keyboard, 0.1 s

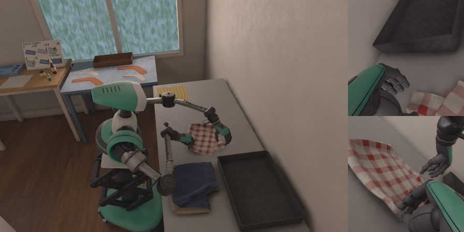R 22 1131 1108, 17 98 7, 94 -18 29, 0, tips 19 46 122, 23 60 126, 4 60 125, -13 53 122, -27 55 109. L 249 1125 1117, 1 100 0, -79 1 61, 47, tips 15 -16 125, 21 -78 125, 4 -78 126, -13 -78 121, -27 -80 110. Base. Camera 1173, -4 62 78, 100 6 0

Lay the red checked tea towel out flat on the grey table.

L> ring 0 0 1
